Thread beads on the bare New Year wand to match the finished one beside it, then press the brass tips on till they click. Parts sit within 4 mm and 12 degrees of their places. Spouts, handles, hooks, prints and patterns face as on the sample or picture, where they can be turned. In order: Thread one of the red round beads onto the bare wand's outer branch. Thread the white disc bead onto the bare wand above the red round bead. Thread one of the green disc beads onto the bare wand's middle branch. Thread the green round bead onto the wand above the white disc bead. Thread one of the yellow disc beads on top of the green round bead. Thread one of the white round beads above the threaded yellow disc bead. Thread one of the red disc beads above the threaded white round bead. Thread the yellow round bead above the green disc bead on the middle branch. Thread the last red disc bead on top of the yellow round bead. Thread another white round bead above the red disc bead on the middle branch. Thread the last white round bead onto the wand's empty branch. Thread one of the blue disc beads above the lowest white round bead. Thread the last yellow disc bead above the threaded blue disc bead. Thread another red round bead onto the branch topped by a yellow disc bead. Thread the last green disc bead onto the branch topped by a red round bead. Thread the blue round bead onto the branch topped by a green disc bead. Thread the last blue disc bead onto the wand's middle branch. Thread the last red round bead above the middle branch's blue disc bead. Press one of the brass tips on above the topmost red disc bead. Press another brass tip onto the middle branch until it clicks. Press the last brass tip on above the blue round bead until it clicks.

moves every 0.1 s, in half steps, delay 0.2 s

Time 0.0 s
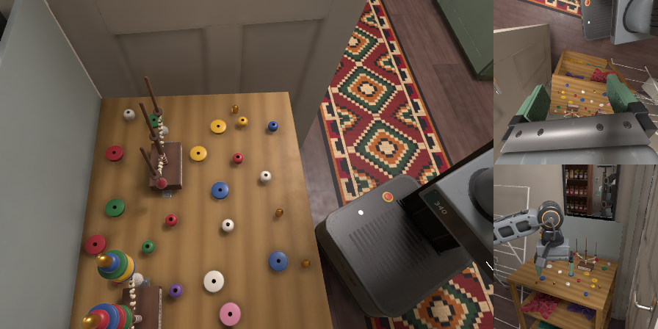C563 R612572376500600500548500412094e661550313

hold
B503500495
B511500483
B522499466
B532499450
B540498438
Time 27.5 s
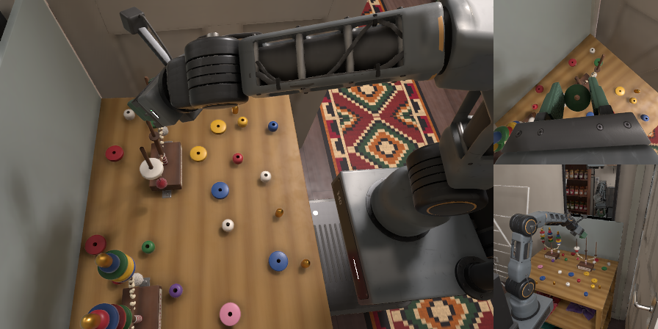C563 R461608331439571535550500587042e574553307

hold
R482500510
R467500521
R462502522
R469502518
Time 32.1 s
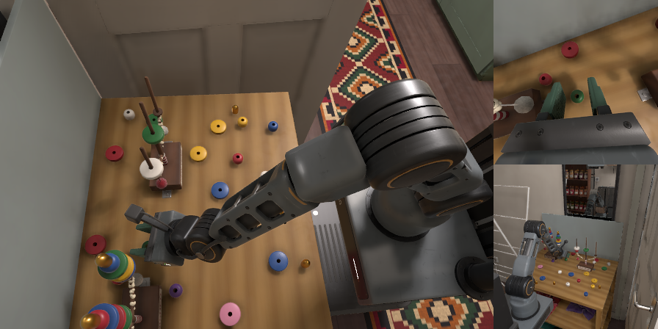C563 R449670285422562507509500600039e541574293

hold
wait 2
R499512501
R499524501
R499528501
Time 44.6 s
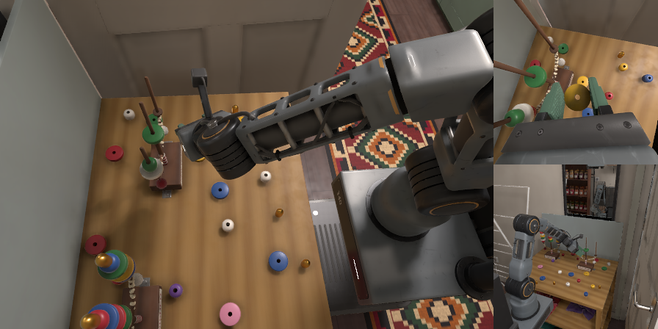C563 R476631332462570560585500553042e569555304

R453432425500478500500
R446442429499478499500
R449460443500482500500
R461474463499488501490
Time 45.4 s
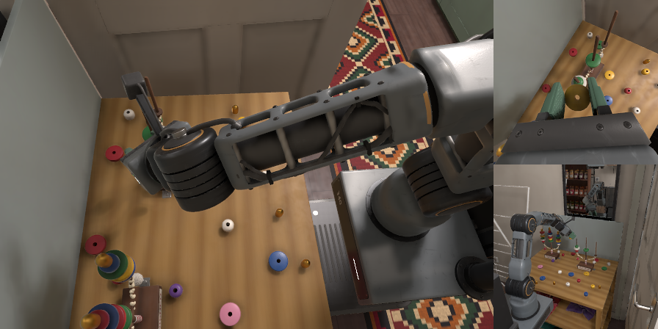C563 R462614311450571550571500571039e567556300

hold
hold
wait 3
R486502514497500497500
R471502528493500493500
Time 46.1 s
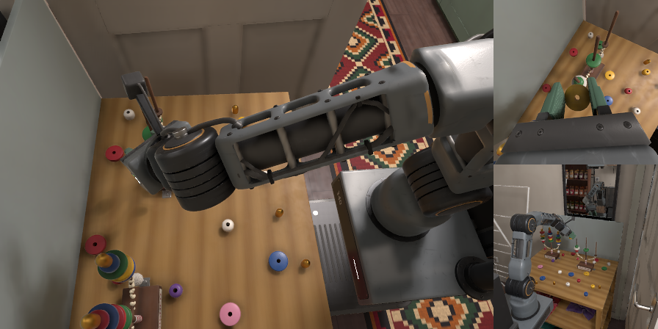C563 R462614311450571550571500571039e568556300

R468504530491500492500
R475502523494500494500
R485502513497500497500
R492508506
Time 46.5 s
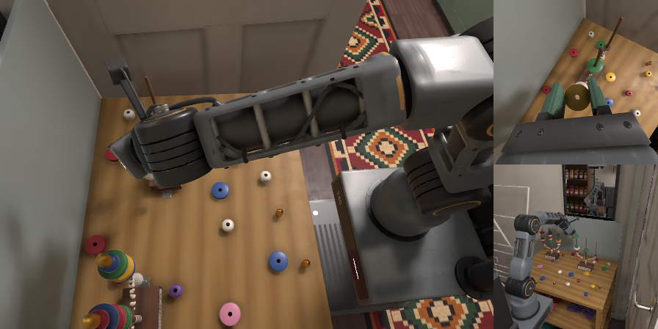C563 R456614316453575546571500571039e562558302

R497514503
R501520501
R501528501
R500538500
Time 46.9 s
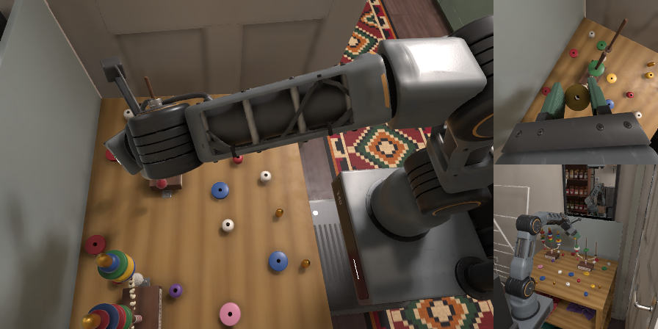C563 R455617317454576546571500571039e561559302

R500550500
R500556500
R500544500
R500526500500500500514
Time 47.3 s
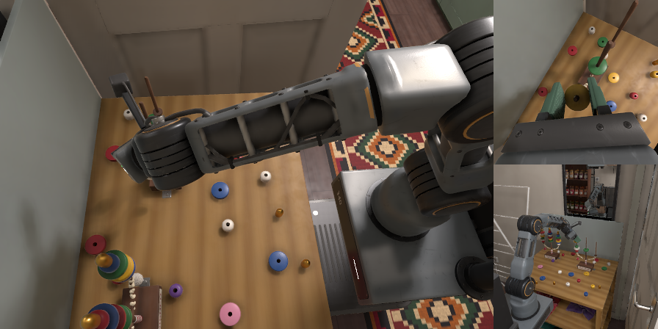C563 R455627317454576546571500571039e558560302

R500512500
hold
hold
hold
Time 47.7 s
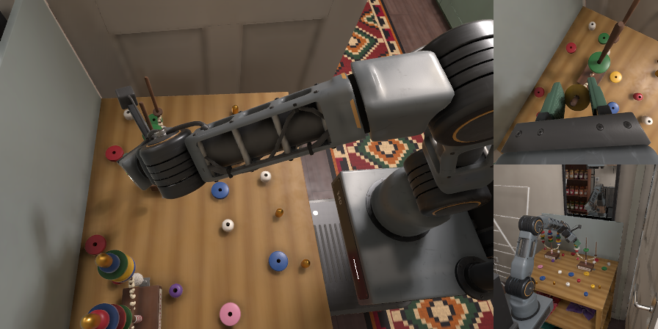C563 R455630317454576546571500571042e557561302

hold
hold
hold
R514498488
R530498474
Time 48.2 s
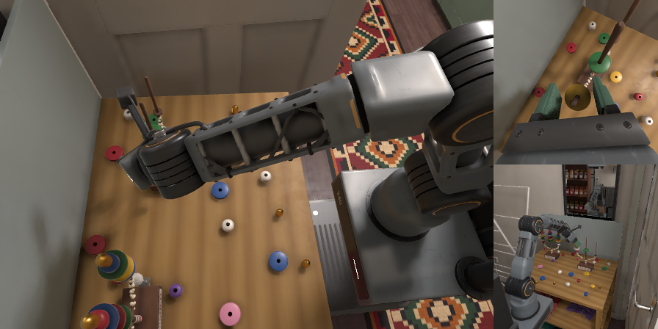C563 R455630317454576546571500571053e557561302

R554506455
R569520445500498500486
R575540447501496501500
R573558459503496503500
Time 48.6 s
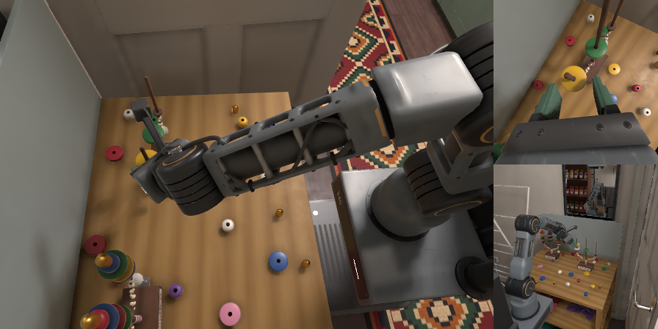C563 R465632309453576546570500571053e564557300

R569574471503496503500
R565580481503494503500
R559584487503494503500
R555588489503494503500
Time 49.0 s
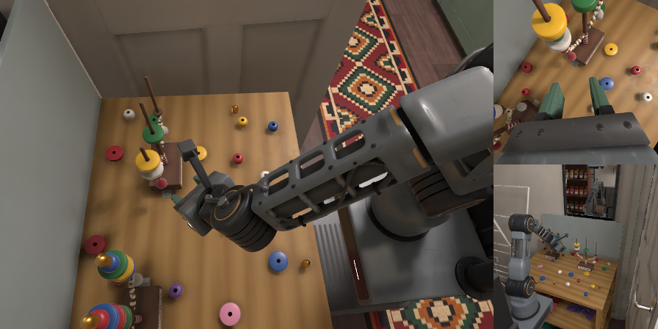C563 R480646302450573546568500574039e568556297

R552592489503496503500
R546588492503496503500
R532572495
R516552498
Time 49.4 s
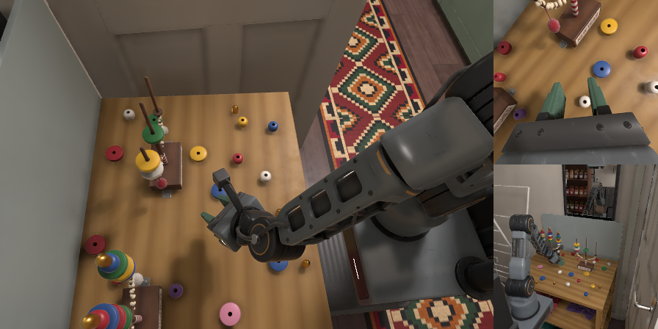C563 R491665300447571546565500576039e562559293

R506528500
hold
hold
hold
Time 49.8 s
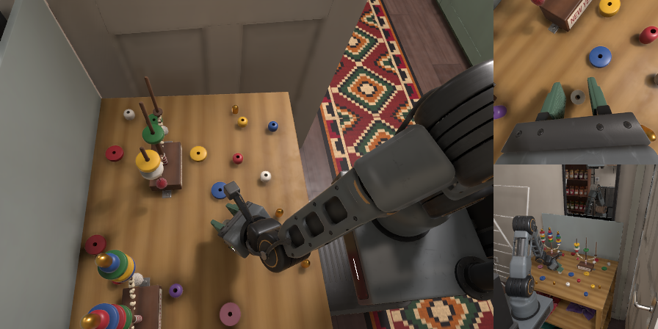C563 R493672299446571546565500576039e558562291

hold
R500518500
R501536499
R500534497500498500500
R499518499
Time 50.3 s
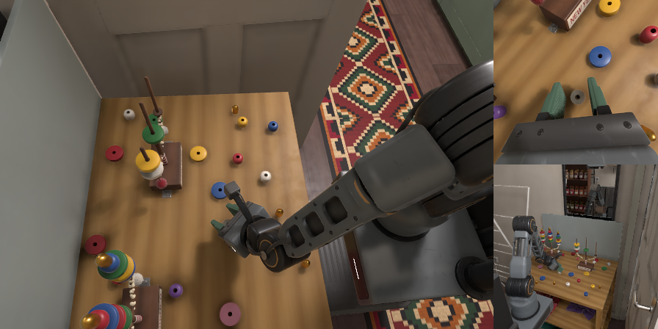C563 R493674299446571546565500576039e555564290

R500506500
hold
hold
R501500501500500500461
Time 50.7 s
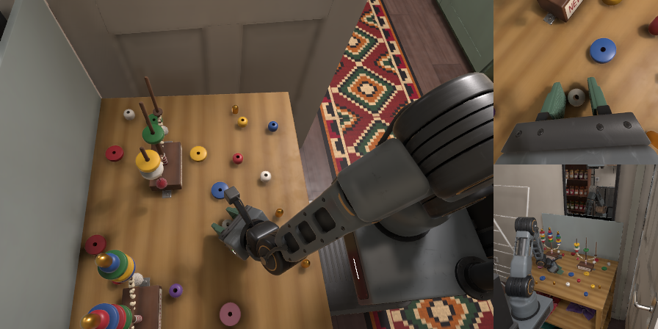C563 R493678299446571545564500577039e553565289

hold
R500500500
hold
hold
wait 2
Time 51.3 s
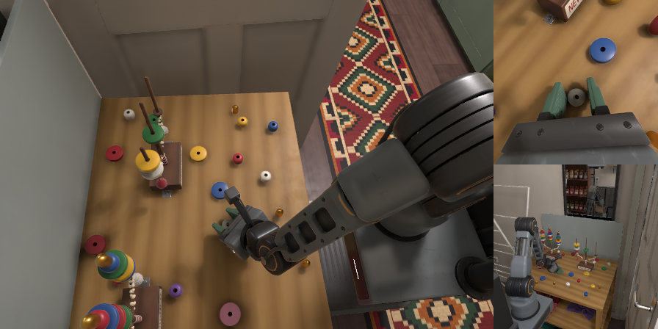C563 R493678299446571545564500577028e553565289

hold
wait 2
R499482501
R494462503
R483436506500502500500
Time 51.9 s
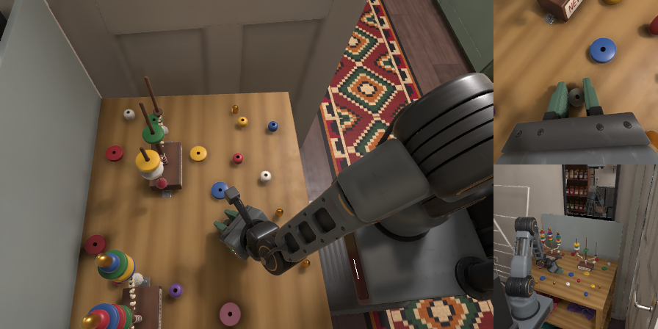C563 R493677299446571545564500577026e554564289

R471418511
R459408514500504500500
R457406517
R454408517501504501500
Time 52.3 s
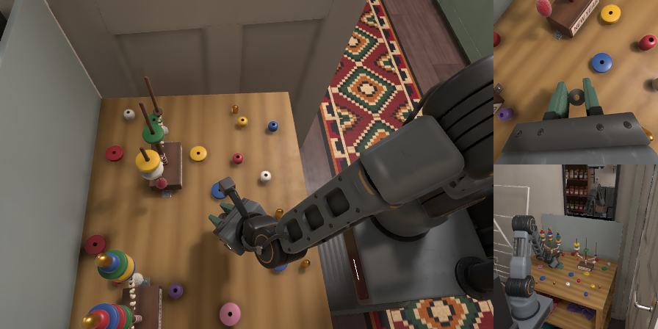C563 R489663301446571546565500576026e564558294

R452410518501504501500
R450412518500504500500
R448412520500504500500
R448410520500504500500
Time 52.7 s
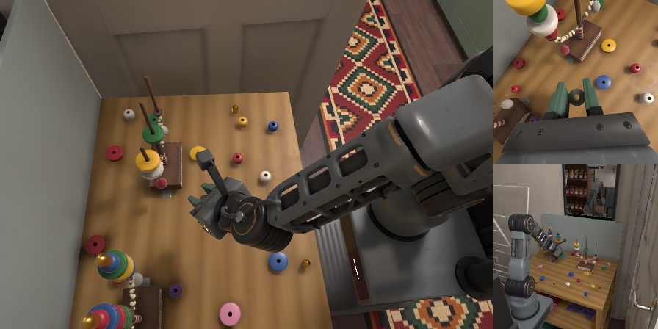C563 R479644304448571547567500574026e569555298

R450412521
R448412520500504500500
R450418521501504501500
R459436517
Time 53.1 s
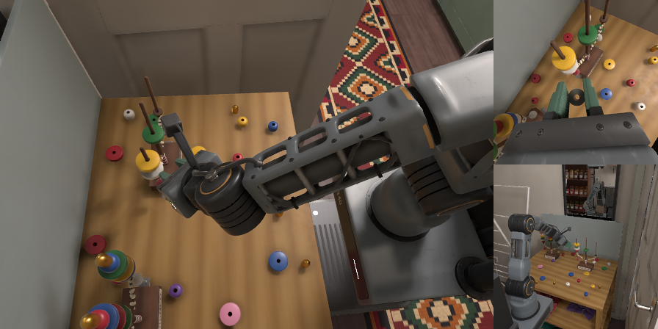C563 R468625309449571548569500572026e569555300

R473456513501502501500
R486478506
hold
R500500500
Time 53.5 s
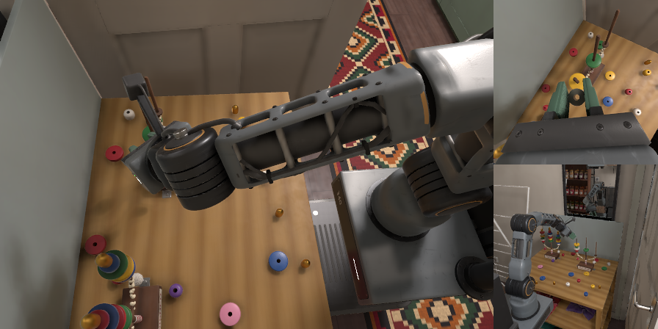C563 R461613312450571550571500571026e567556300

hold
R500500500
hold
hold
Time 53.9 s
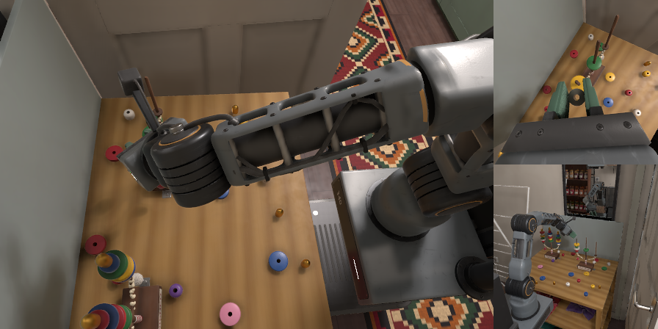C563 R460613312450570550571500571026e567556300

hold
R486500514
R471500528
R471504528
R482510516
R493514507500500500500
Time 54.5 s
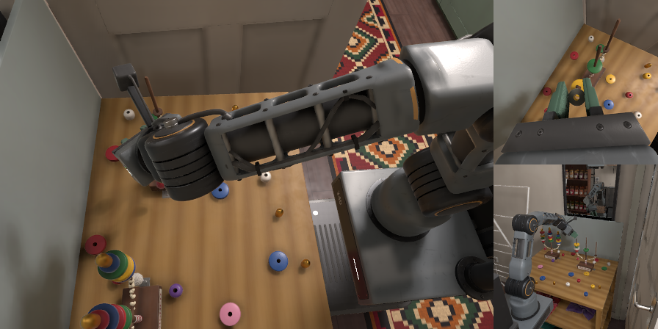C563 R457613316450571550571500571026e563557301

R497520503
R500528500
R501536499
R500542500
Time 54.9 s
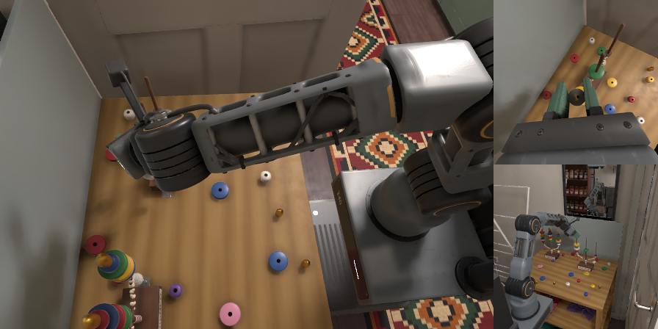C563 R455617317450571550571500571026e561558301

R500538500
R500530500
R500520500500500500511
R500510500
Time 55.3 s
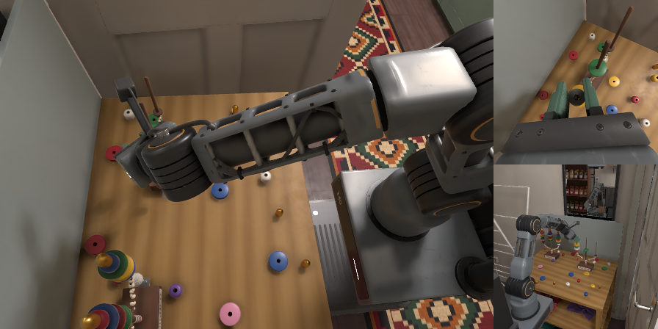C563 R455625317450571550571500571026e559559301

hold
hold
hold
hold
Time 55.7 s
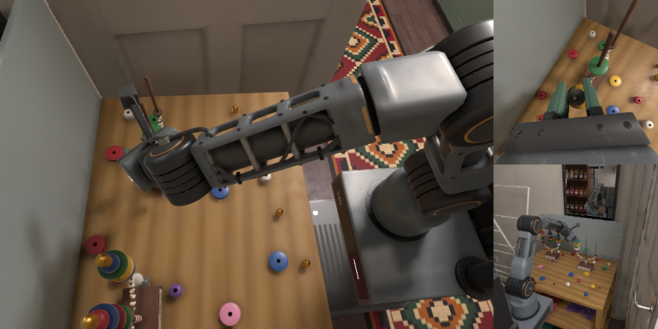C563 R455627317450571550571500571035e559560301

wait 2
R512498487
R525498471500498500500
R533498451501494501500
R528504436503488503519
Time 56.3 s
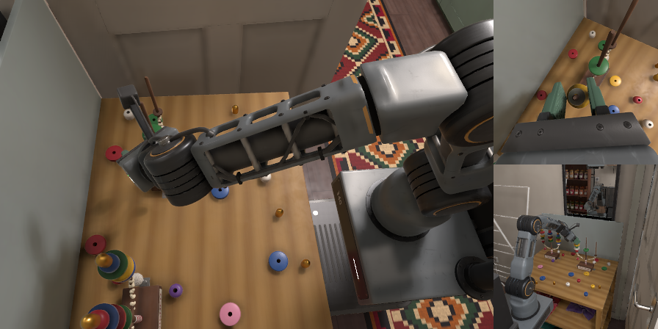C563 R457626315450571550571500571037e561559300

R508514428504480504500
R484526432506472506500
R461538449504468507500
R447548463504466507500
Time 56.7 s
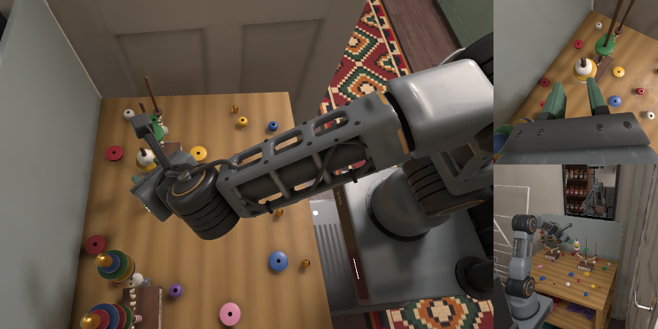C563 R460628302443568546563500578045e563558297

R434558482504464510500
R429566496503464511500
R427570505503466511500
R429568505503470511500
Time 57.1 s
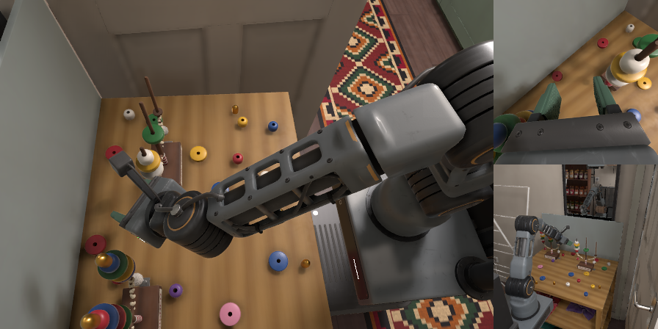C563 R449639295429563533542500591056e553564296

R434564500502472510500
R438560496500476508500
R440562487500476508500
R441564477500476508500
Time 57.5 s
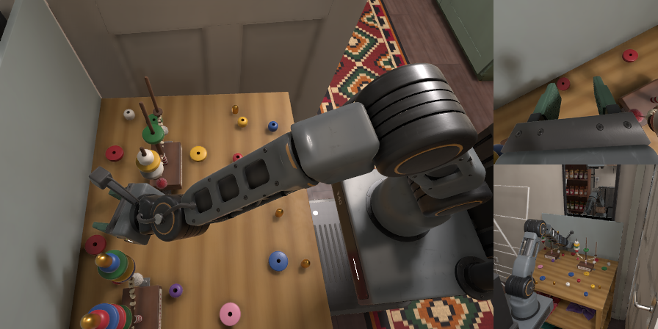C563 R435653295420557518521500598056e540574297

R444566463502476507500
R448564456502480507500
R462554464500486506500
R480538481
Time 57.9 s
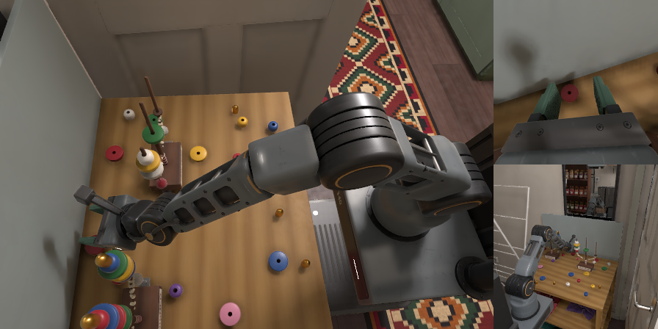C563 R423666290415553504505500600056e530588296

R493520493
hold
R500500500500498500500
hold
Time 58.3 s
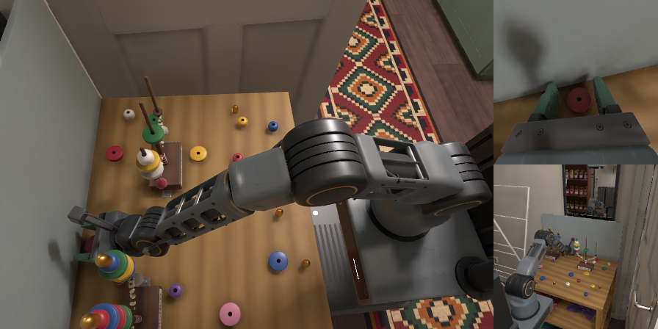C563 R419673286414552501501500600056e527593295

hold
hold
R500514503
R499526504
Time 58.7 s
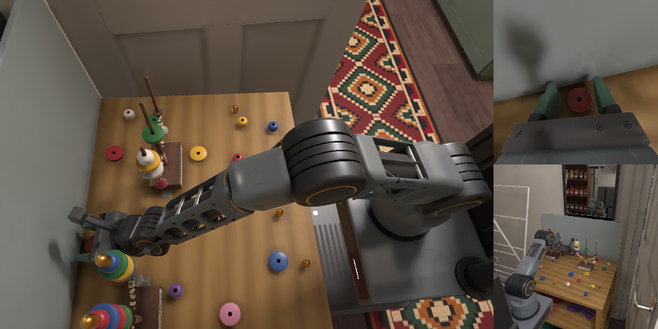C563 R419673286414552500500500600056e527593295

R500526503
R500514500
hold
hold
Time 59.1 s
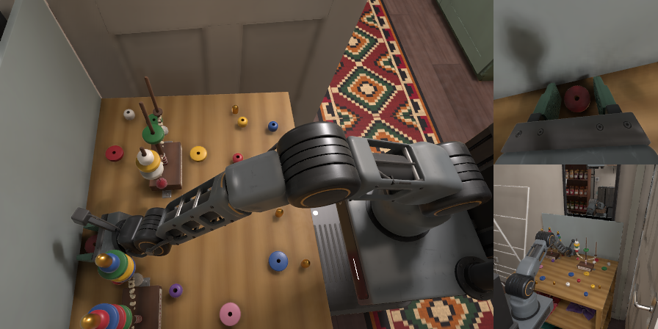C563 R419678286414552500500500600056e525596295

hold
R500502500500500500460
R500502500500500500460
R500502500500500500460
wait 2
R499502501499500499460
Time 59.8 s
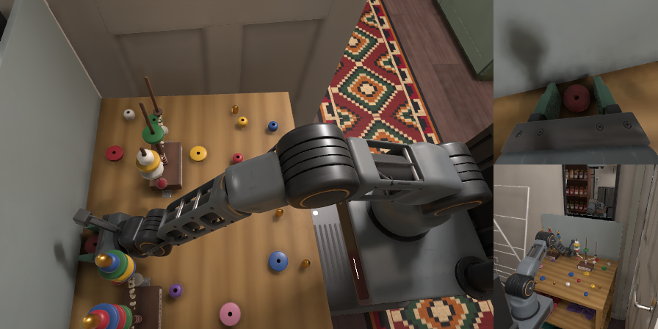C563 R419678286414551500500499600051e525596295

R499502501499500499490
R499502501500500500490
R499502499500500500490
hold
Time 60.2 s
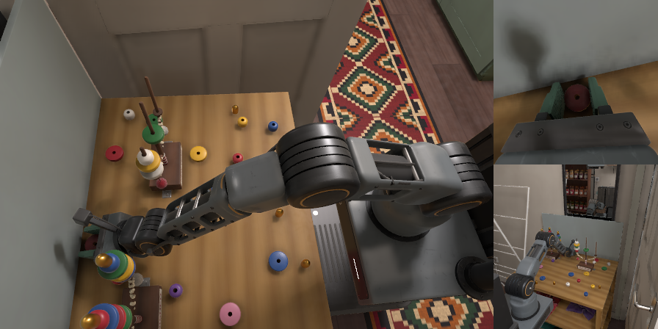C563 R419678286414551500500500600041e525596295

hold
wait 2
R503484503
R506464508500502500500
R519436521500506500500
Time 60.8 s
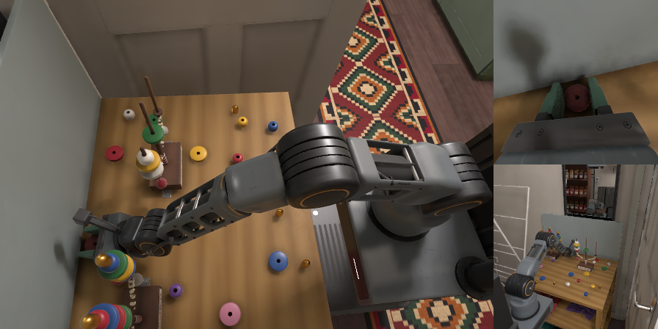C563 R419677286414552500500500600041e526595295

R535422533500510500500
R546412536500514500500
R553414531500518500500
R557414521500520500500
